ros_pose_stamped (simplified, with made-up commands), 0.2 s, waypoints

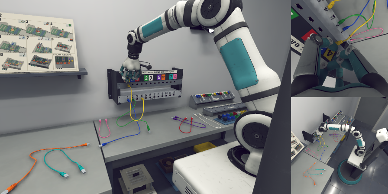R 717 157 1155, 42 0 -91, 0 100 0, 22, tips 0 -19 133, -14 4 118, 11 15 133, -11 16 133, 20 7 92. Base. Camera -142 447 1308, 87 -40 -27, -41 -91 2
pose: {position: {x: 0.7168, y: 0.1572, z: 1.1546}, orientation: {x: 0.001, y: 0.977, z: 0.000, w: 0.215}}
gripper: {position: 0.0222}
thumb: {thumb_x: 0.0000, thumb_y: -0.0190, thumb_z: 0.1327}
index: {index_x: -0.0139, index_y: 0.0041, index_z: 0.1176}
middle: {middle_x: 0.0109, middle_y: 0.0155, middle_z: 0.1329}
ring: {ring_x: -0.0113, ring_y: 0.0158, ring_z: 0.1329}
little: {little_x: 0.0205, little_y: 0.0073, little_z: 0.0921}
base: {forward: 0.0000, left: 0.0000, turn_left: 0.000}

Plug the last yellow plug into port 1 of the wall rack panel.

pose: {position: {x: 0.7164, y: 0.1573, z: 1.1548}, orientation: {x: 0.001, y: 0.976, z: 0.000, w: 0.216}}
gripper: {position: 0.0216}
thumb: {thumb_x: 0.0000, thumb_y: -0.0189, thumb_z: 0.1332}
index: {index_x: -0.0191, index_y: 0.0062, index_z: 0.1070}
middle: {middle_x: 0.0107, middle_y: 0.0145, middle_z: 0.1325}
ring: {ring_x: -0.0112, ring_y: 0.0156, ring_z: 0.1327}
little: {little_x: 0.0196, little_y: 0.0064, little_z: 0.0932}
base: {forward: 0.0002, left: 0.0001, turn_left: 0.000}
